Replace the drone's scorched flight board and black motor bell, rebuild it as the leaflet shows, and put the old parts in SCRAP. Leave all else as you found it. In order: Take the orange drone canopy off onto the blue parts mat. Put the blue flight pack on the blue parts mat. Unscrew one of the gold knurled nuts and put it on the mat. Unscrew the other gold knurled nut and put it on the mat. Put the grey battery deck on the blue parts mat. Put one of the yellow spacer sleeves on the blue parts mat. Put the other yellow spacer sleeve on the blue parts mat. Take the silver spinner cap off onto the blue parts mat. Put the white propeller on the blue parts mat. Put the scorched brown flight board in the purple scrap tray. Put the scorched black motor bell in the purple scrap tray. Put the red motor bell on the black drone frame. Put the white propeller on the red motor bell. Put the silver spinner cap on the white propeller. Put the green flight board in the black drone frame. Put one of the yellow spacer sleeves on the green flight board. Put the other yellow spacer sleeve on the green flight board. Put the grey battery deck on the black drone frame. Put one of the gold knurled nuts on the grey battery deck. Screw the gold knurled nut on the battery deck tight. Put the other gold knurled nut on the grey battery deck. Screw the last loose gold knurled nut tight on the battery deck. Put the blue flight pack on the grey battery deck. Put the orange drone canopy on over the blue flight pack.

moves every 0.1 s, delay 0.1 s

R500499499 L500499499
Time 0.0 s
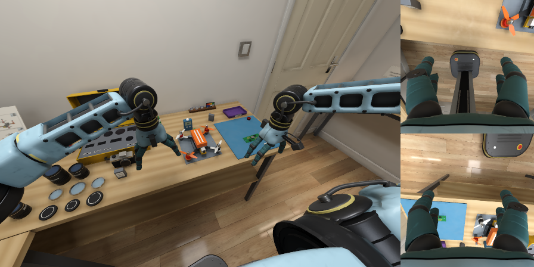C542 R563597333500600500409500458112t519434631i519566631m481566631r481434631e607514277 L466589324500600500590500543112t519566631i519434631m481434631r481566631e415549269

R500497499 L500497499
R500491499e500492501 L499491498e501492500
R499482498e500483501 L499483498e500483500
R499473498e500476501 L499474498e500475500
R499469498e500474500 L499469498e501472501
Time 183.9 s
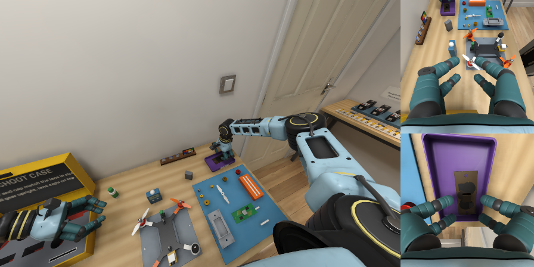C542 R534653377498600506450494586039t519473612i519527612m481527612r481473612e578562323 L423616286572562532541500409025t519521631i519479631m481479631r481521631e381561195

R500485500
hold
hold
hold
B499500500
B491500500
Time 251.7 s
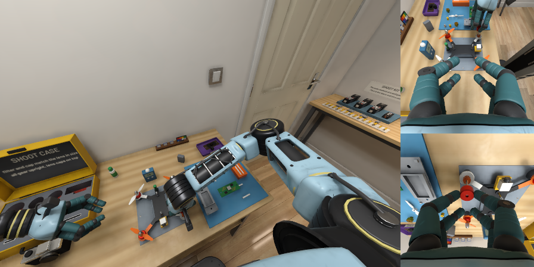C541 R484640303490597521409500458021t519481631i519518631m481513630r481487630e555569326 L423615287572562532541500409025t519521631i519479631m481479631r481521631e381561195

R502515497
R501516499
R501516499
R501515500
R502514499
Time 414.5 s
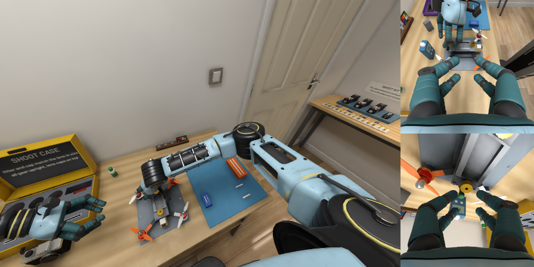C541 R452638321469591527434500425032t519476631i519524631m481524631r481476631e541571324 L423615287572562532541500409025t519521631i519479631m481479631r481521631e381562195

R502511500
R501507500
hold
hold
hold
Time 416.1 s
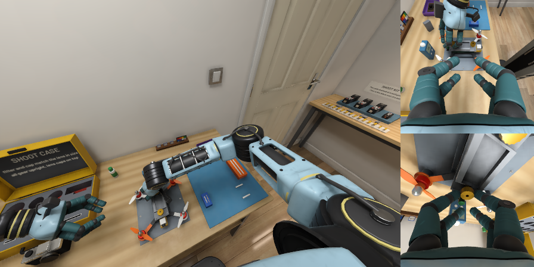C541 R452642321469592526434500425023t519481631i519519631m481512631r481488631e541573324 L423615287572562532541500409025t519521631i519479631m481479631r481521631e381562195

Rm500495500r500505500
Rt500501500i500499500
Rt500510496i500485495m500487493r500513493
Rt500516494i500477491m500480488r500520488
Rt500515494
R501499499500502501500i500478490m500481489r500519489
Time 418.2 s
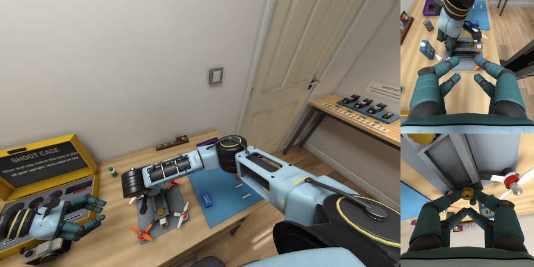C541 R455642322500592540400500502016t519484630i519516630m481505630r481495630e528578317 L423615287572562532541500409025t519521631i519479631m481479631r481521631e381561195

hold
hold
hold
R502498499
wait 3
R502499499500501500500t500515494i500476489m500479487r500521487
Rt500499500i500499500m500499500r500499500
Rt500498500i500502500m500502500r500498500
Rt500496500i500504500m500504500r500496500
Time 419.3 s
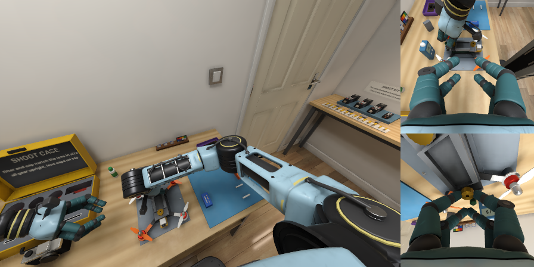C541 R455642322500592540400500502018t518484630i519517631m481505630r481495630e528579317 L423615287572562532541500409025t519521631i519479631m481479631r481521631e381561195

R501499500t500490500i500510500m500516500r500485500
R501498500t500484501i500516500m500522501r500479501
R502492500500499500500t501488501i500511500r500481501
R505485499499499500500t501491500i500504500m500512500
R515482498498497500500t501500500i500499500r500494500
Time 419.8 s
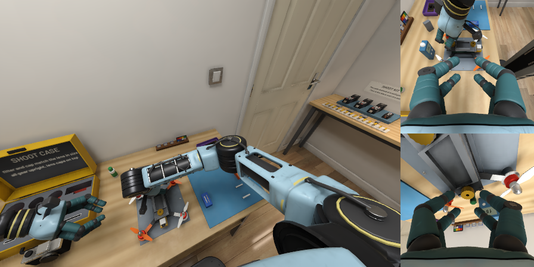C541 R455641322501592540400500502046t518469631i519531631m481524631r481476631e528578317 L423615287572562532541500409025t519521631i519479631m481479631r481521631e381561195

R527484497496495500500t500502500
R542493495493492500500t500503500
R552501493490490499500m500501500
R559508492487488498500
R561510492486486498500
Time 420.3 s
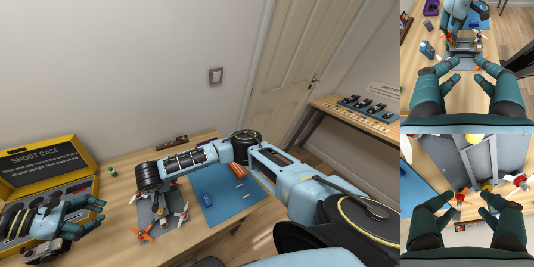C541 R467636320497594533400499493045t519469631i519530631m481530631r481470631e542577323 L423615287572562532541500409025t519521631i519479631m481479631r481521631e381561195

R561511492485486497500e563494501
R561512492485485496500e561491497
R561512492486486496500
R559512492487487496500
R552513492490490496500
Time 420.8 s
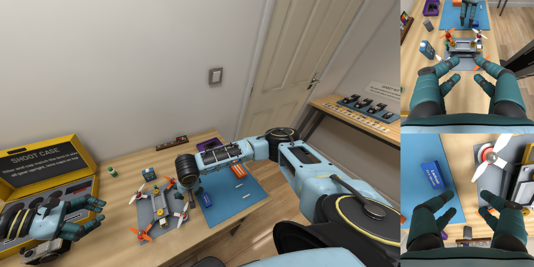C541 R493641317496599512404499472045t519470631i519530631m481530631r481470631e570574323 L423615287572562532541500409025t519521631i519479631m481479631r481521631e381562195

R543514494492492497500
R530515495495495497500
R519513497497497498500
R509509498498498499500
hold
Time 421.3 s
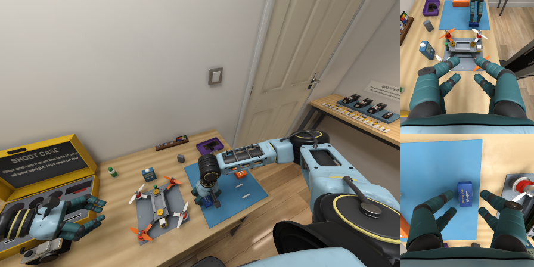C541 R510647314499600500408499461045t519470631i519530631m481530631r481470631e584573318 L423615287572562532541500409025t519521631i519479631m481479631r481521631e381562195

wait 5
R500500500
hold
hold
hold
R500507501501500500500
R500515502
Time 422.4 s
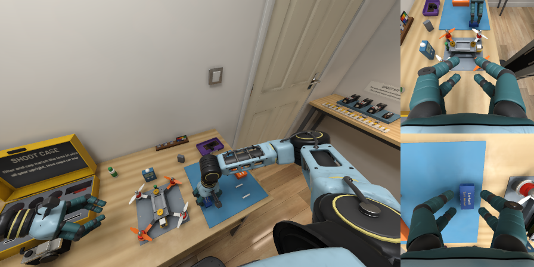C541 R511648314500600499408499460045t519470631i519530631m481530631r481470631e584573318 L423615287572562532541500409025t519521631i519479631m481479631r481521631e381562195

R500519502
R500517501
hold
R500504499501499500500
hold
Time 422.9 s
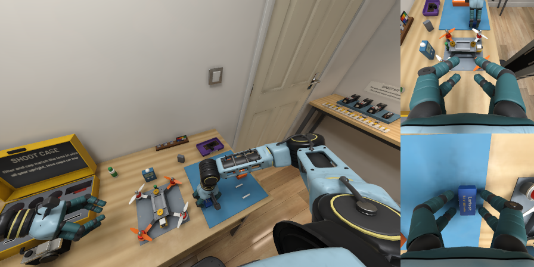C542 R510655315500600500408500460045t519470631i519530631m481530631r481470631e583576318 L423615287572562532541500409025t519521631i519479631m481479631r481521631e381562195

R501500499
hold
Rt500506500i500494500m500494500r500506500
Rt500512500i500488500m500488500r500512500
Rt500509500i500491500m500492500r500508500
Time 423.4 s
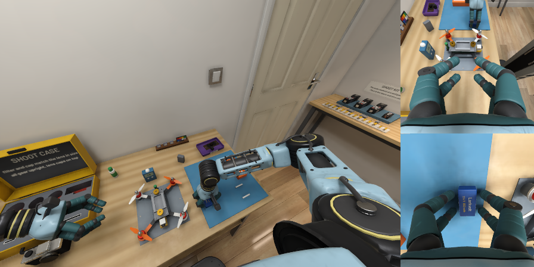C541 R510655315500600501409500459040t519472631i519528631m481528631r481472631e583576318 L423615287572562532541500409025t519521631i519479631m481479631r481521631e381562195

Rt500504499i500493498m500494498r500507498
Rt500507498i500487496m500487496r500513496
Rt500512496i500480493m500480493r500520493
R501498500t500512496r500519493
R500491500
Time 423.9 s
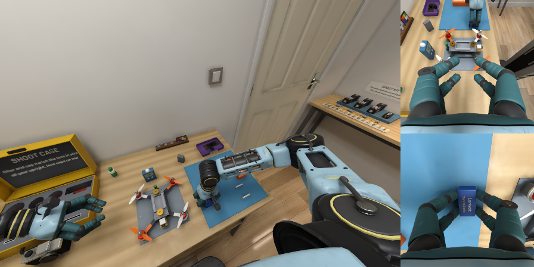C541 R510655315500600500409500459027t519479631i519521631m481521631r481479631e583576318 L423615287572562532541500409025t519521631i519479631m481479631r481521631e381562195

R499482499i500482494
R492475498
R483472497
R468473495e470497513
R455476494500501500500e457499516
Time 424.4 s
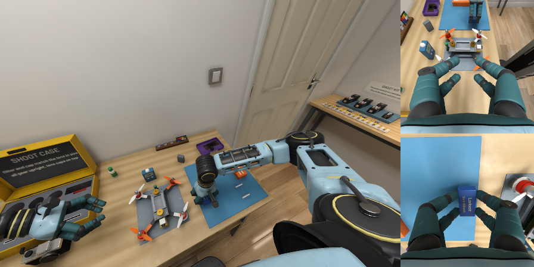C541 R506647314500600501409500459027t519479630i519521631m481521631r481479631e581574319 L423615287572562532541500409025t519521631i519479631m481479631r481521631e381562195

R446480493
R443483492
R442483491
R442484491
R443484492
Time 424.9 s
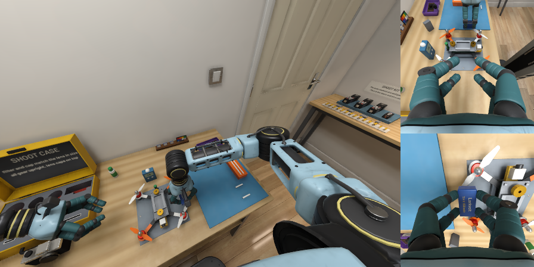C542 R483638311501600500408501460027t519479630i519521631m481521631r481479631e560574324 L423615287572562532541500409025t519521631i519479631m481479631r481521631e381561195

R446486492
R452491493
R461497494
R475505496
R488510498
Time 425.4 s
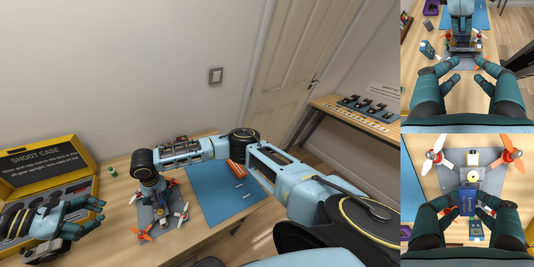C541 R461634308501600500408501460027t519479630i519521631m481521631r481479631e537575322 L423615287572562532541500409025t519521631i519479631m481479631r481521631e381561195

R497509500
R501505500
hold
hold
hold
hold
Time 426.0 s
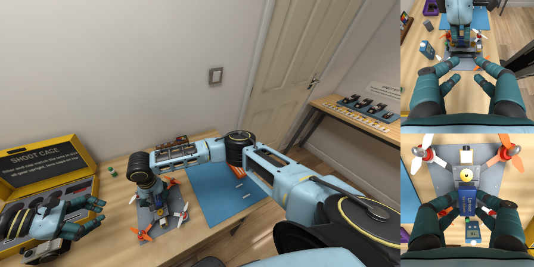C541 R459637308500600501408500460027t519479630i519521631m481521631r481479631e534576321 L423615287572562532541500409025t519521631i519479631m481479631r481521631e381561195

hold
R502499500
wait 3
R503503499
R503508498e500500500
R503511498500499500500
R502512498
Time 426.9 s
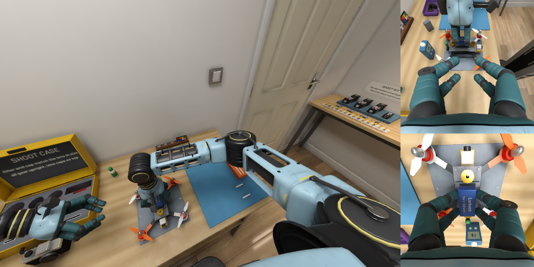C541 R459639308500600501408500460027t519479630i519521631m481521631r481479631e534576321 L423615287572562532541500409025t519521631i519479631m481479631r481521631e381561195

R502511499
R501510499
R501506500
hold
hold
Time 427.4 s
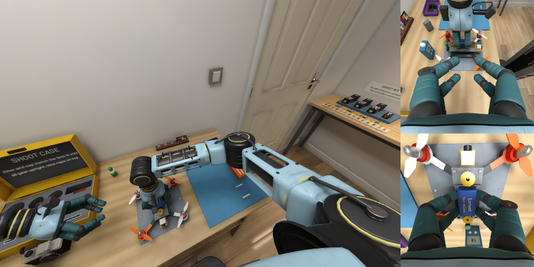C541 R459642308500600500409500459026t519479630i519521631m481521631r481479631e534577320 L423615287572562532541500409025t519521631i519479631m481479631r481521631e381561195

hold
hold
R501502499
R501500499500501500500
R501500500
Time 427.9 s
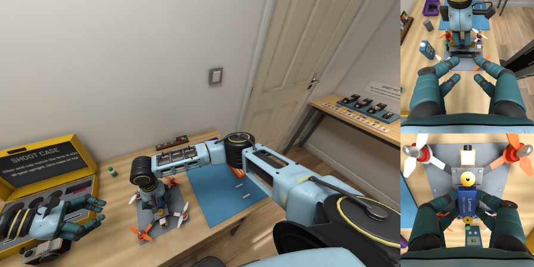C541 R459642308500600500409500459026t519479630i519521631m481521631r481479631e534577320 L423615287572562532541500409025t519521631i519479631m481479631r481521631e381562195

hold
R500501501
hold
hold
R502499499501500501500
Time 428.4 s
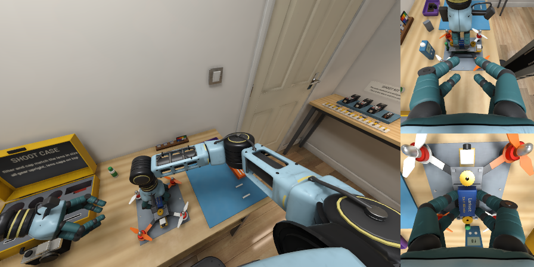C541 R459643308501600500408500460027t519479630i519522631m481521631r481479631e534577320 L423615287572562532541500409025t519521631i519479631m481479631r481521631e381561195

R503499497
R503499497
R503499497
R503499496
R502499498
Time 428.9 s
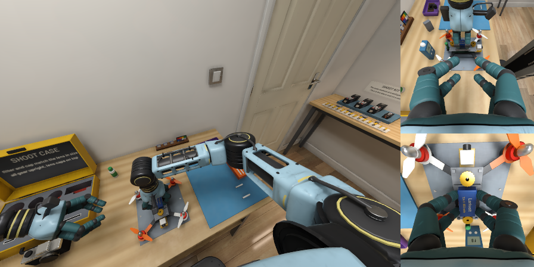C542 R459643308500600501408500460027t519479630i519522631m481522631r481479631e535577320 L423615287572562532541500409025t519521631i519479631m481479631r481521631e381561194

R501500499
R501501499
R501502499
hold
hold
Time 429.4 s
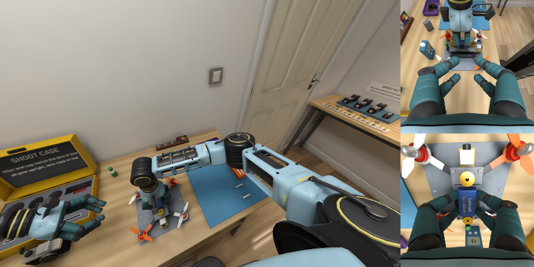C542 R459643308500600501408500460027t519479630i519522631m481522631r481479631e534578320 L423615287572562532541500409025t519521631i519479631m481479631r481521631e381561195

R502500499
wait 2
R502499499500501500500t500505499i500491497m500490497r500509497
Rt500499500i500499500m500499500r500499500
Rt500498500i500502500m500502500r500498500
R502498499t500496500i500504500m500504500r500496500
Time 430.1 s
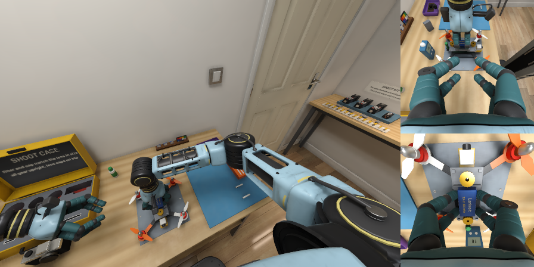C542 R459643308500600500408500461029t519477630i519522631m481522631r481477631e534578320 L423615287572562532541500409025t519521631i519479631m481479631r481521631e381561195

R502492500t500490500i500511500m500511500r500489500
R504484501t500478500i500522500m500523500r500478500
R513481506t500481500i500519500m500519500r500481500
R525482512t500488500
R540489520
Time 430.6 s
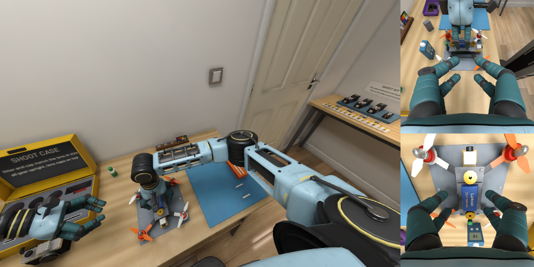C541 R462638309500600501408500461068t519457631i519542631m481542631r481459631e536576321 L423615287572562532541500409025t519521631i519479631m481479631r481521631e381561195

R550496525
R556502528
R558504528500499499500e555492503
R558505528e554491499
R558505529e553490495
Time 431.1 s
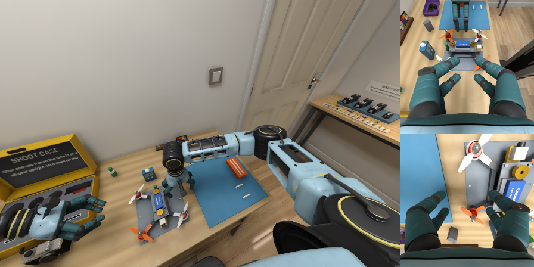C542 R483637320500600501408500460073t519455631i519545631m481545631r481455631e557574325 L423615287572562532541500409025t519521631i519479631m481479631r481521631e381561195

R558505529e553491491
R558505529e550490488
R558505529e546490486
R558505529e543488484
R558505529
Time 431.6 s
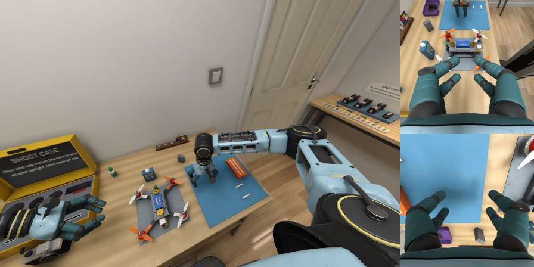C542 R508640333500600500408500460073t519455631i519545631m481545631r481455631e580569321 L423615287572562532541500409025t519521631i519479631m481479631r481521631e381561195

R558505528
R558505528
R558504528500500500500
R557504528
R555505528
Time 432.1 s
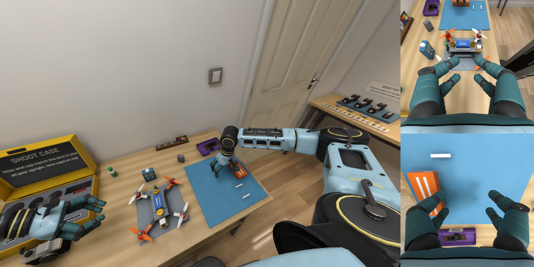C542 R534642346499600500409499460073t519455631i519545631m481545631r481455631e597565312 L423615287572562532541500409025t519521631i519479631m481479631r481521631e381562195

R550507525500500499500
R542508521
R530510514
R518511508
R509508503
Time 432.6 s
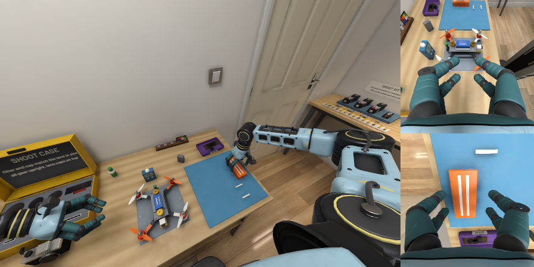C542 R552646356500600499409499460073t519455631i519545631m481545631r481455631e603563306 L423615287572562532541500409025t519521631i519479631m481479631r481521631e380562195

hold
hold
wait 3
R499500499
R498500499
hold
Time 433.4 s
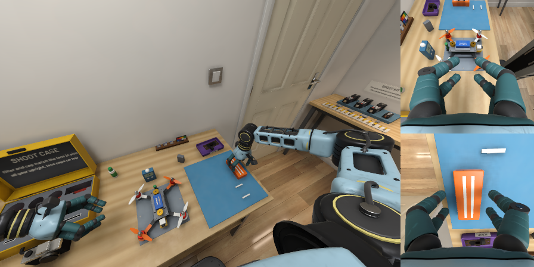C542 R554648357500600500409500460073t519455631i519545631m481545631r481455631e603563306 L423615287572562532541500409025t519521631i519479631m481479631r481521631e381562195

hold
hold
R499505501500499500500
R498510502501498500500
R498516502
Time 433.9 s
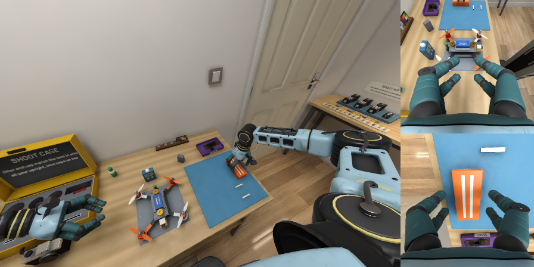C541 R553649357500600500409500459073t519455631i519545631m481545631r481455631e603563307 L423615287572562532541500409025t519521631i519479631m481479631r481521631e381562195

R499518501
R499517500
R500513499
R500507499
hold
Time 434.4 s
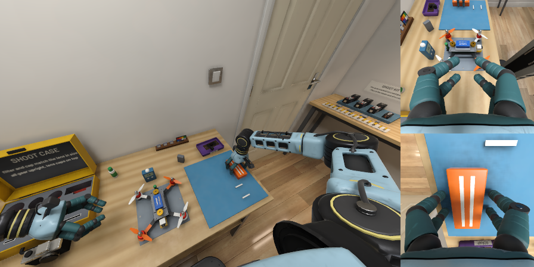C542 R552656357500600500409500458073t519455631i519545631m481545631r481455631e600566308 L423615287572562532541500409025t519521631i519479631m481479631r481521631e381562195

hold
R500500499
hold
Rt500507500i500494500m500494500r500507500
Rt500513500i500488500m500488500r500513500
Ri500488500m500488500
Rt500506500i500490500m500490500r500510500
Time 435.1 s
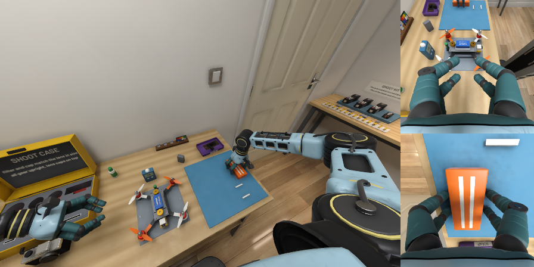C542 R552656357500600500409500458058t519464631i519538631m481538631r481463631e600567308 L423615287572562532541500409025t519521631i519479631m481479631r481521631e381562195

Rt500521495i500467491m500467491r500532491
Rt500533488i500451478m500452478r500548478
R500498499t500533488i500452477m500452477r500548477
R499491499t500528491i500457482m500458482r500542482
R496482497t500523493i500463486m500463486r500536486
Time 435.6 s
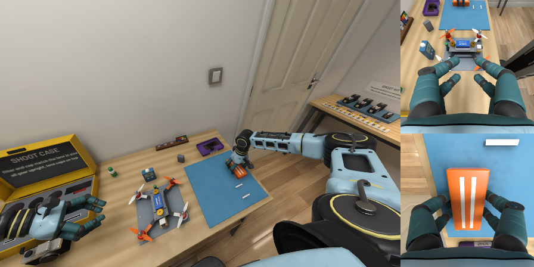C542 R552656357500600500409500458049t519468630i519533631m481533631r481468631e600567308 L423615287572562532541500409025t519521631i519479631m481479631r481521631e381562195

R486476491t500520495i500467489m500468489r500532489
R473475485t500518496i500471491m500471491r500528491
R460480478t500516496i500472492m500473492r500527492e491497509
R451485473t500516497i500473493m500474493r500526493
R446489470i500474493r500525493
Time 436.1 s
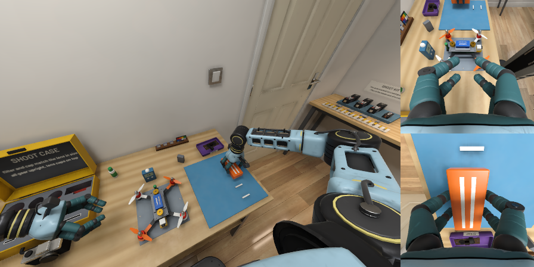C541 R542647352500600501409501458050t519468630i519534631m481533631r481467631e600565309 L423615287572562532541500409025t519521631i519479631m481479631r481521631e380562195

R444490469
R444490469499501501500
R445490469
R445490470i500473493r500526493e464508519
R445490470e460507519
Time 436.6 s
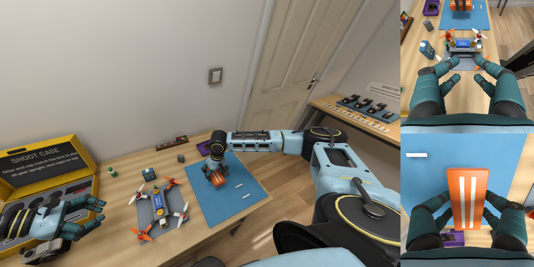C542 R518643339500600500409500459050t519468630i519534631m481533631r481467631e590568316 L423615287572562532541500409025t519521631i519479631m481479631r481521631e381562195

R444490470
R445491469
R445490469
R445490469
R445490469
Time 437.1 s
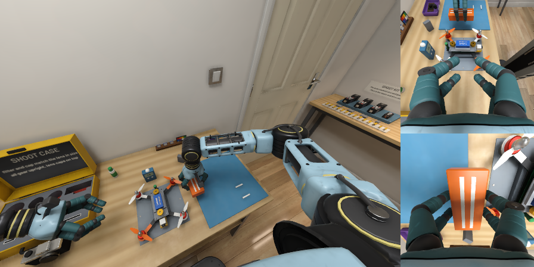C542 R493639326500600500409500459050t519468630i519534631m481533631r481467631e571571323 L423615287572562532541500409025t519521631i519479631m481479631r481521631e381561195

R445491470e445503503
R446491470
R448491471
R453494473
R460498477
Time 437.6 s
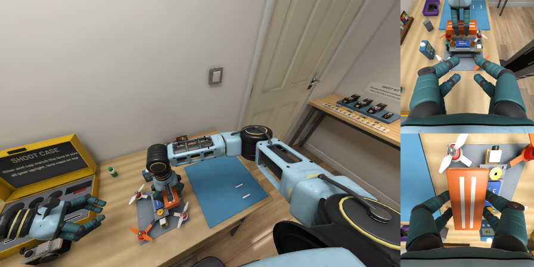C542 R469635313501600500409501459050t519468630i519534631m481533631r481467631e546574324 L423615287572562532541500409025t519521631i519479631m481479631r481521631e381562195

R473505484
R485509491
R495508496
hold
hold
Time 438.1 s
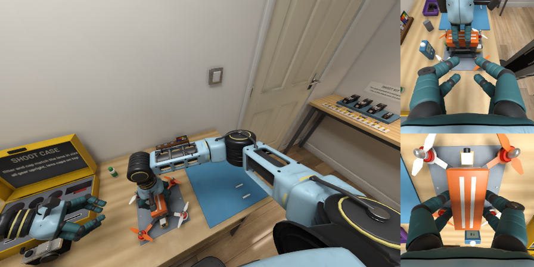C541 R459637308500600500409500459050t519468630i519534631m481533631r481467631e534576321 L423615287572562532541500409025t519521631i519479631m481479631r481521631e381562195

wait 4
R502500500
hold
hold
R502499500
hold
hold
R502504500
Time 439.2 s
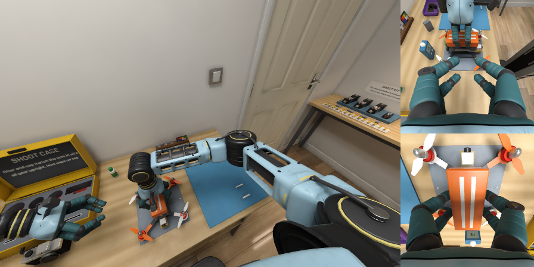C541 R459638308500600500409500459050t519468630i519534631m481533631r481467631e535576321 L423615287572562532541500409025t519521631i519479631m481479631r481521631e381562195

R502508500
R502511500
R502512500
R501512500
R501512500
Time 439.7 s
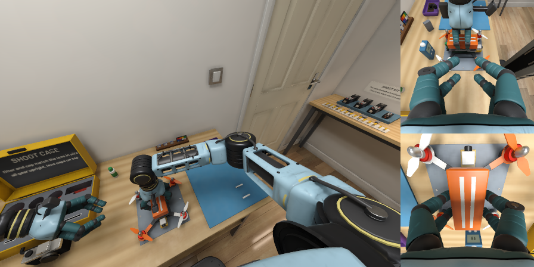C541 R460642308500600500409500459050t519468630i519534631m481533631r481467631e535577320 L423615287572562532541500409025t519521631i519479631m481479631r481521631e381562195

R501511500
R502510499
R502509499
R502510499
hold
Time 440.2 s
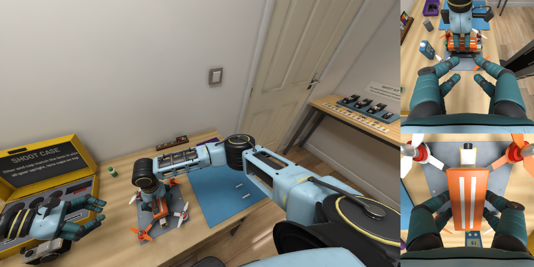C541 R459645309499600500409500459050t519468630i519534631m481533631r481467631e534579320 L423615287572562532541500409025t519521631i519479631m481479631r481521631e381562195

hold
R502505500
R502501500
R502498500t500517496i500473492m500473492r500527492
R502495500
hold
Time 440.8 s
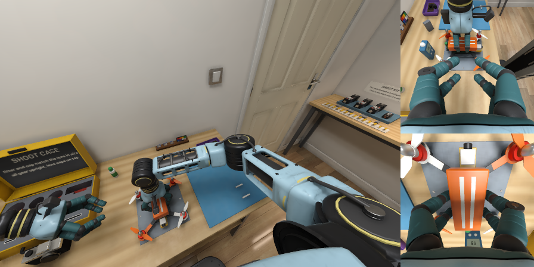C541 R459645308500600500409500459050t519468630i519534631m481533631r481467631e534579320 L423615287572562532541500409025t519521631i519479631m481479631r481521631e381562195

R502495499
hold
hold
hold
R501500499
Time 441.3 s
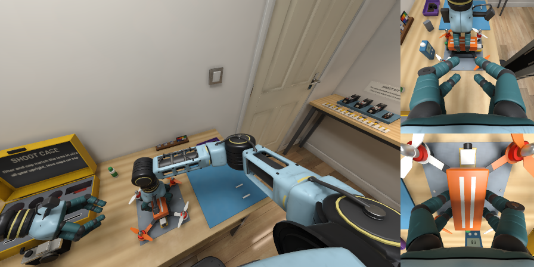C542 R460644308500600500409500459050t519468630i519534631m481533631r481467631e535579320 L423615287572562532541500409025t519521631i519479631m481479631r481521631e381561195

R501502499
R502503499
hold
hold
R502500500500501500500t500513498i500479495m500479495r500521495
Rt500504499i500493499m500493499r500507499
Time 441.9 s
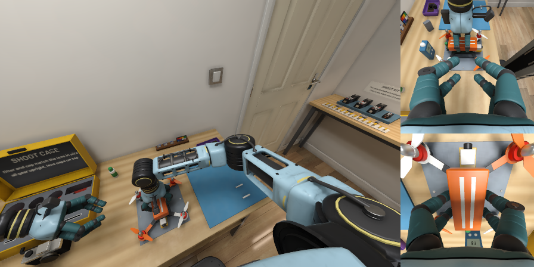C541 R460645308500600500409500459050t519468630i519534631m481533631r481467631e535579320 L423615287572562532541500409025t519521631i519479631m481479631r481521631e381561195

Rt500499500i500501500m500501500r500499500
R501500499500500500500t500497500i500503500m500503500r500497500
Rt500495500i500504500m500504500r500495500
R501499499t500482500i500516500m500516500r500482500
R502492500t500476501i500522500m500523500r500476500e500493503
R503484500t500481501i500518500m500519500r500480500
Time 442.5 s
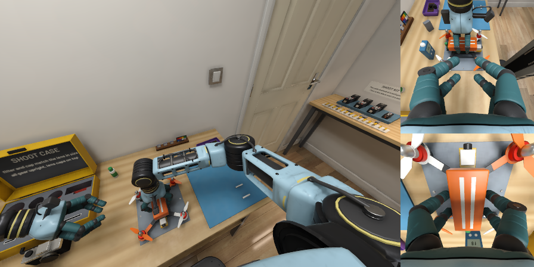C541 R459645308500600500409500459063t519460630i519540631m481540631r481461631e534579320 L423615287572562532541500409025t519521631i519479631m481479631r481521631e381562195

R508474500t500491500m500510500r500489500
R516467500
R530465500
R542466501
R551469501
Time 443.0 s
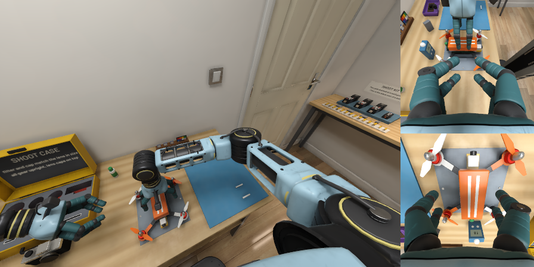C541 R464634308499600500409500459099t519442631i519558631m481558631r481442631e540574323 L423615287572562532541500409025t519521631i519479631m481479631r481521631e381561195

R555471502
R556472502
R554474501
R549478501
R542484501
